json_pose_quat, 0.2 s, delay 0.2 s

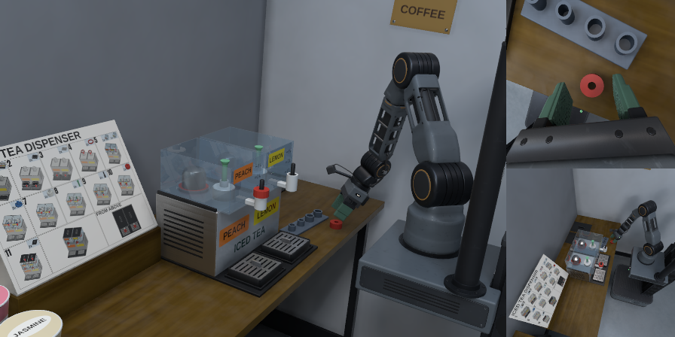R 385 -179 58, 43 25 -87, 50 -87 0, 58. Base. Camera -188 1323 733, 49 -81 -33, -85 -53 6
{"arm": {"position": [0.385, -0.179, 0.058], "rotation": [0.067, -0.934, -0.249, -0.249], "gripper": 0.058}, "base": [0.000, 0.000, 0.000]}

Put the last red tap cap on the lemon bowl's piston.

{"arm": {"position": [0.384, -0.179, 0.037], "rotation": [0.066, -0.934, -0.249, -0.248]}}
